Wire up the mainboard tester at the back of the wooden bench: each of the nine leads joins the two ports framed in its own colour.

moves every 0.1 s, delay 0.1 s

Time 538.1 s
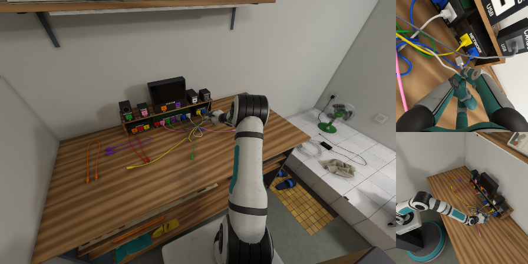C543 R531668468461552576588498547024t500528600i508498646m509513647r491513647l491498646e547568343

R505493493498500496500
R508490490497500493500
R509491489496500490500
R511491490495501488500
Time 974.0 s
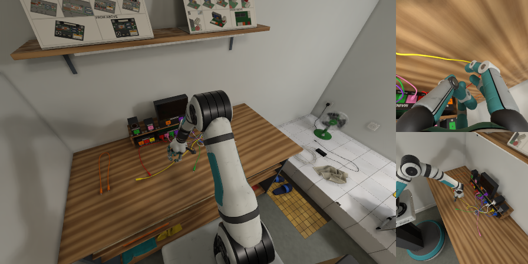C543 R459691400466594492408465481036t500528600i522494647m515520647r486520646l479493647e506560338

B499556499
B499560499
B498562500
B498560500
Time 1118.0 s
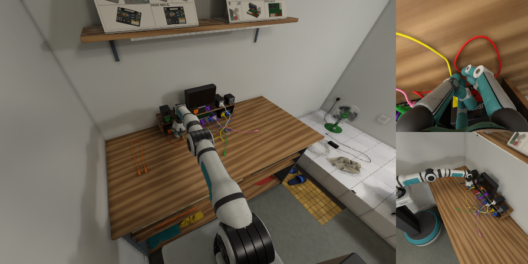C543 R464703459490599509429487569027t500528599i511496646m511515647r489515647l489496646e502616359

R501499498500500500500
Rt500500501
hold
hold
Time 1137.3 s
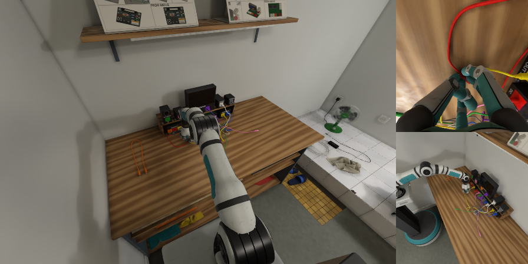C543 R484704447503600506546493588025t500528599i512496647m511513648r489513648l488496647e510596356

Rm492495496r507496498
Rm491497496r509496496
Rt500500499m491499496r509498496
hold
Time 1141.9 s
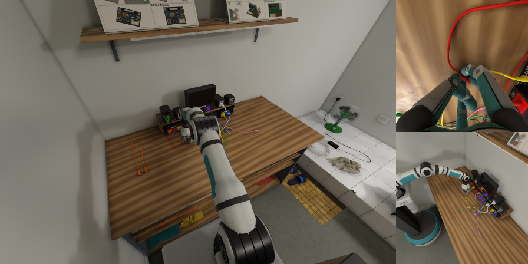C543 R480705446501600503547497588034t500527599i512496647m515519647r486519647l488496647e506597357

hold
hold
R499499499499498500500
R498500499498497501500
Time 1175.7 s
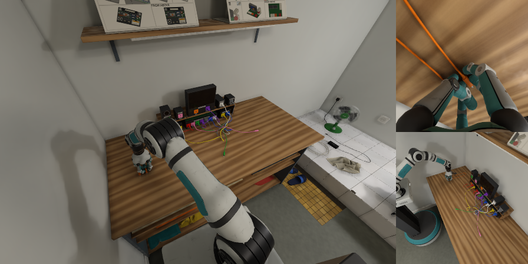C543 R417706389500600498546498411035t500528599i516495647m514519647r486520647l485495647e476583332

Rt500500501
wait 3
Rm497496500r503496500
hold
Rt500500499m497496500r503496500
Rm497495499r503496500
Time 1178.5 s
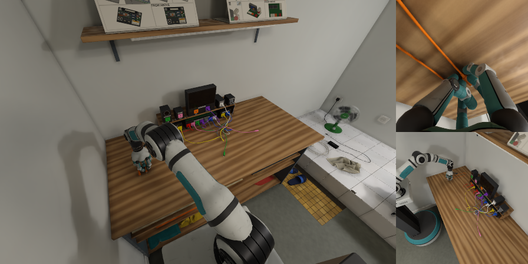C543 R418705389507599486546484412027t500528600i516495647m511515647r489515647l485495647e474590335

R500496499
R500494498499500500500
R500492495498501499500
R499492493497501498500
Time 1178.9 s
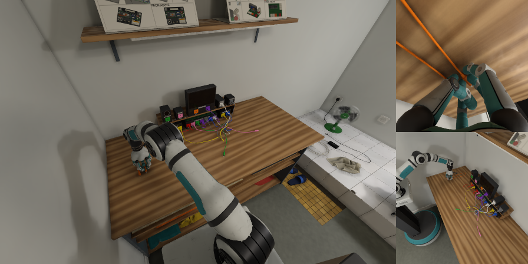C543 R417704388507599485545483412028t500528600i516495647m511515647r490515647l485495647e474590335

R496493489496501498500
R495495486495501498500
R494497484495502497500
R493498484495502497500
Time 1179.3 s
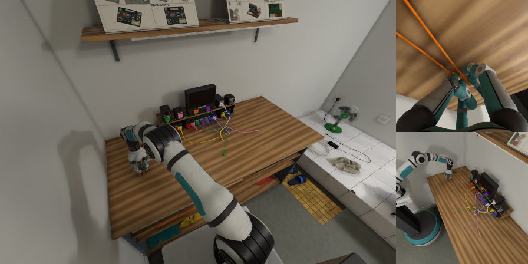C543 R415702384510597479543477413027t500528600i516495647m511515647r490515647l485495647e473591334

R492500485496501498500
R494501487497500499500
R497500492
hold
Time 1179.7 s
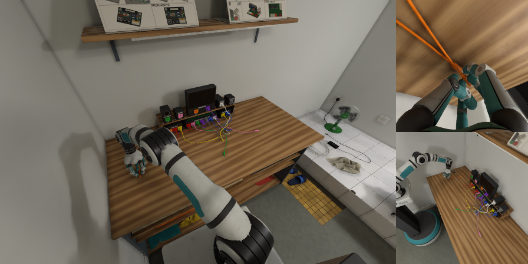C543 R412702377513596474541471414028t500528600i516495647m511515647r490515647l485495647e470594333

hold
hold
R501499498
R500500497
R500501497500499500500
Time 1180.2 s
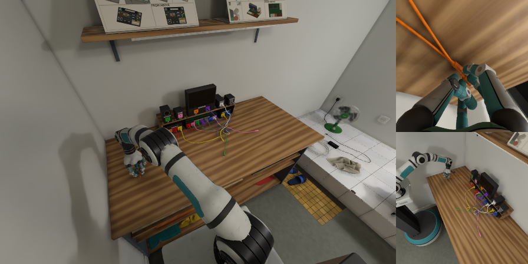C543 R412702377513596474541471414027t500528600i516495647m511515647r490515647l485495647e470594332

R501503497
R501504498
R501504499
R501503499
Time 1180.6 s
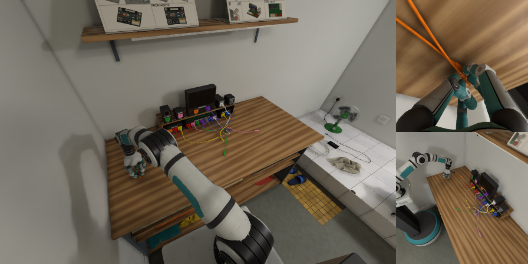C543 R411704376513596474542471414027t500528600i516495647m511515647r490515647l485495647e470595332

R502502499
hold
hold
R501499500
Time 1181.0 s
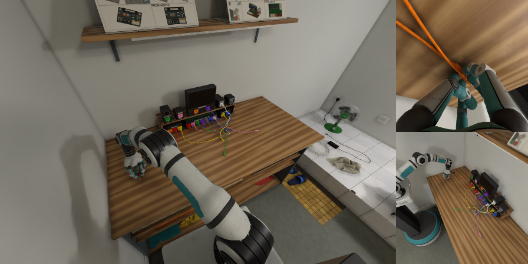C543 R411705376513596474542471414027t500528600i516495647m511515647r490515647l485495647e469595332

hold
hold
R501500500
R501501500
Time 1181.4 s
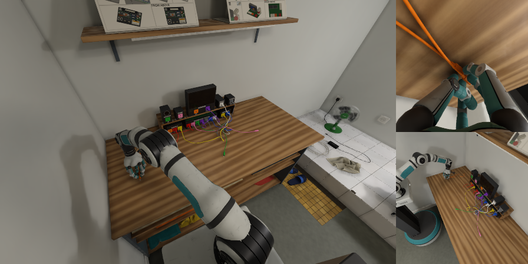C543 R411705376513596474542471414027t500528600i516495647m511515647r490515647l485495647e469595332

R500501500
R500501500
hold
hold
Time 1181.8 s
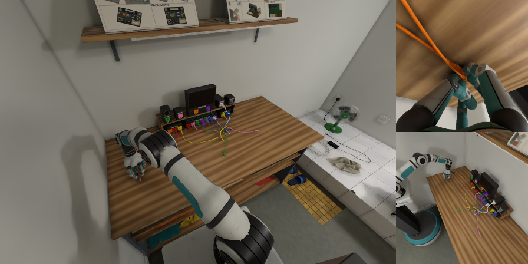C543 R411706377513596474542470414027t500528600i516495647m511515647r490515647l485495647e469597333

R501498499i499501500m497496500r502497499
R501497499t500500499r502495499
R501495500
R502493500m494496499r504495499
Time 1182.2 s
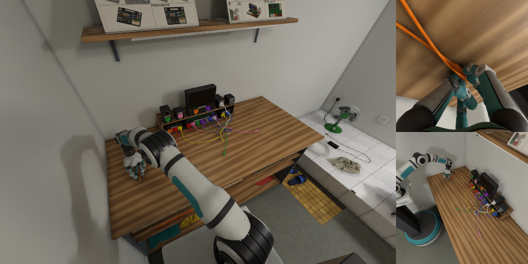C543 R411705376513596474542470414026t500528599i515495647m511513648r488513647l485495647e469596333

R502493500m493498497r507497498
R501494499m493500497r508499497
hold
Rt500500501i501499500m503502501r498503501
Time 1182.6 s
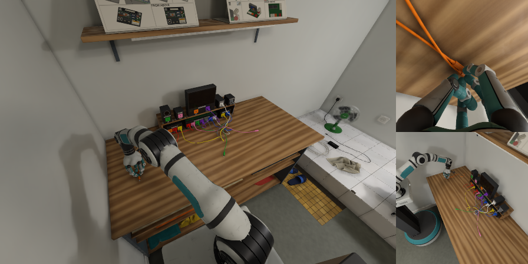C543 R411703377513596474542471414019t500528599i515495647m506511646r493510646l485495647e469595332

Rr497503501
hold
hold
Rt500500499i496502500l504501500
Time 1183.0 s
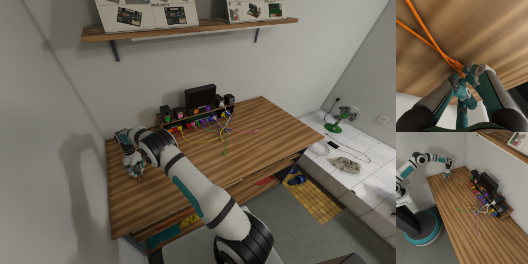C543 R411703376513596474542470414023t500528600i516495647m509513647r491513647l485495647e469595332

Rl505502500
Ri495502500
Ri495501499l505502499
Ri494501499l506502498
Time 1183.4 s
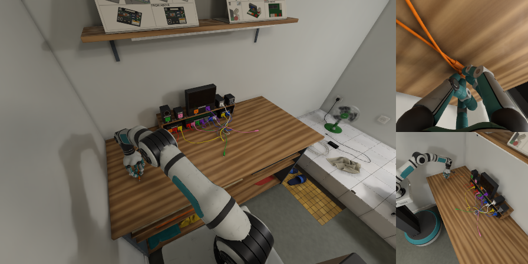C543 R411703376513596474542470414024t500528599i512496647m509513647r491513647l489497647e469595332

Rt500500501i495502498
hold
Ri498501499
hold
hold
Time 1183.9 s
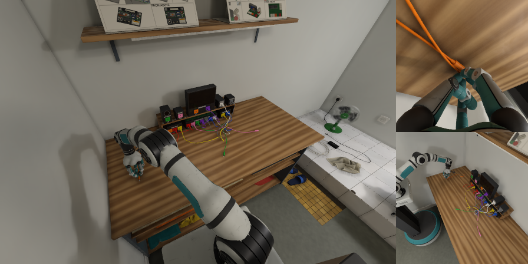C543 R411703376513596474542470414024t500528600i508498646m509513647r491513647l493498646e469595332

Rt500500499
hold
Ri505498501m503504500r497504500l495498501
hold
Rm503504500r497504500
Rt500500501i505499500m503504500r497504500l495498500
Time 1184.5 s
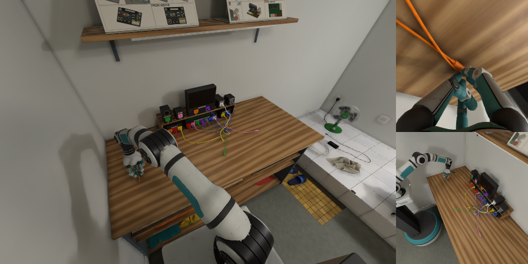C543 R411703376513596474542471414028t500528599i510497646m511515647r489516646l491497646e469595332

Ri505499500m503504500l495498500
Ri505499500
Ri505498500l495499500
Ri505498500l495499500
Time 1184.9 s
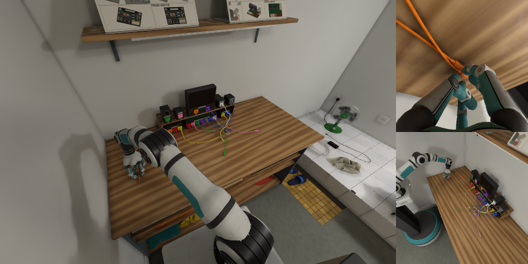C543 R411703376513596474542470414034t500528600i515496646m513519647r486519646l486495646e469595332

Rt500500499i505498500l495498500
Rl496498501
hold
hold
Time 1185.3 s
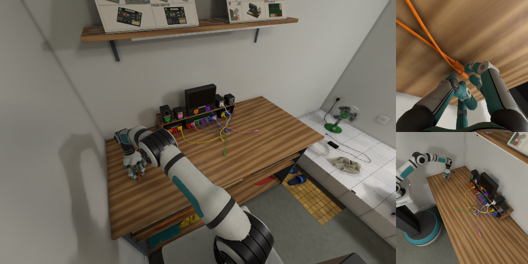C543 R411703376513596474542470414035t500528599i521493646m514520647r486520647l480493646e469595332

R502493496503500502500l499500500
R502486493506499503500t500500501
R502482491507499504500
R502485491506500503500
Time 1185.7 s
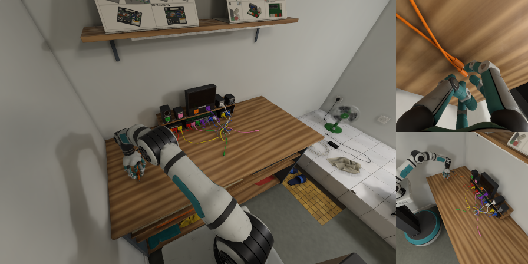C543 R411700375511597478543475413035t500528599i521493647m514520647r486520647l479493647e471589330

R502488494505500502500
R501491496504500502500
R501494497
hold
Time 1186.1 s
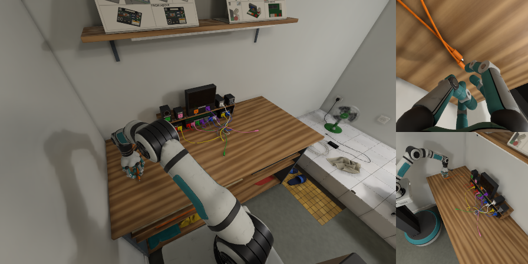C543 R411696373508599485544483412035t500528600i521493647m514520647r486520647l479493647e473579326

Rt500500501
hold
Rt500500499i505498500l504501500
Rt500500499
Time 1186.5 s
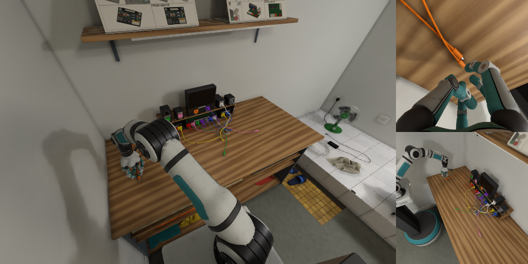C543 R411695373507599486544484412035t500528601i521493647m514520647r486520647l479493647e473579325

Ri505498500
Ri505499500
hold
Rt500500501
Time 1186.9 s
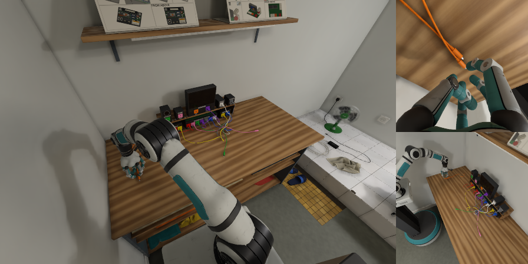C543 R411695373507599486544484412035t500528600i527491646m514520647r486520647l482494647e473579325

hold
hold
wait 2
R500508502504499502500
R499517504507497504500
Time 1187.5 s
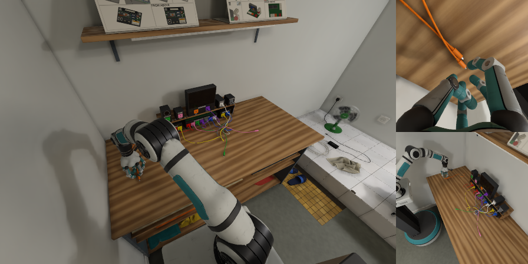C543 R411695373507599486544484412035t500528601i529491646m514520647r486520647l483494647e473579325

R499518504508498504500
R499514505507499504500
R500511503505500503500t500500499
R501509501
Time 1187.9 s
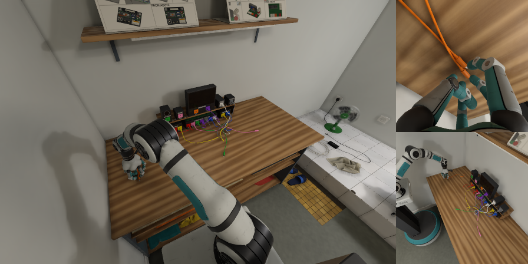C543 R410702375503600495547494412035t500528601i529491646m514520647r486520647l483494647e472579325

R501506500
R501504500
R502502500
Rt500500501
